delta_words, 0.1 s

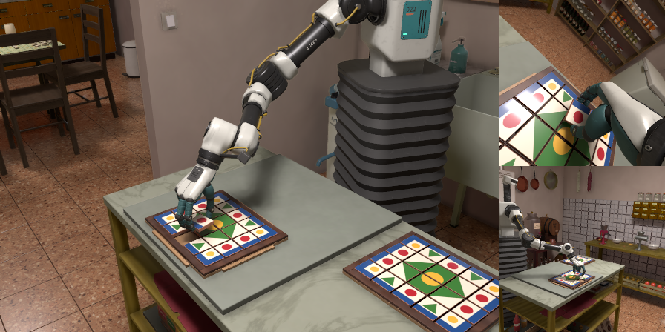R -148 675 1060, 1 100 0, -69 0 -73, 46, tips 15 16 124, 24 77 125, 7 77 125, -10 42 56, -22 42 51. Base. Camera 751, -1 45 90, 100 3 0

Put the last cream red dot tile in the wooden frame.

R left 22 down 11 near 8 cw 6 close 15t501511499i499493499m500495499r500500500l500500500 B500500500
